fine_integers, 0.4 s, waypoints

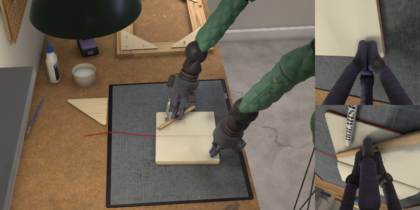R 661 -127 25, 29 23 -93, -73 -57 -37, 17. L 556 73 30, 31 -22 -92, -94 -20 -27, 2. Camera 772 1248 1249, -3 -76 -65, -100 5 -2
66064,-12664,2493,-25050,12224,-2361,1740,55562,7311,3018,-23349,19696,-6028,202

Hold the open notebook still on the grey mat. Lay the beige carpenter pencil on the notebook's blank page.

65818,-10620,4928,-25076,12084,-2382,0,55543,7298,2681,-23310,19710,-6058,0
